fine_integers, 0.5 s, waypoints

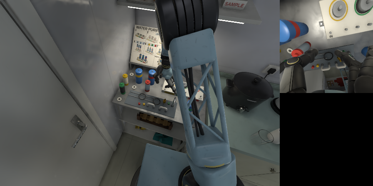R 661 219 934, 1 0 -100, -33 -94 0, 52, tips 0 -39 176, 30 125 157, 0 37 178, -30 125 157. Base. Camera 11 222 1674, 57 15 -81, 25 -97 0
66144,21855,93389,-30950,5231,-155,5201,0,-3861,17566,3034,12463,15695,0,3669,17823,-3034,12463,15694,0,0,0

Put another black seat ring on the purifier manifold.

60206,31791,93546,-31442,1046,-19,5268,0,-3869,17560,3034,12494,15666,0,3630,17790,-3034,12494,15667,21,0,2
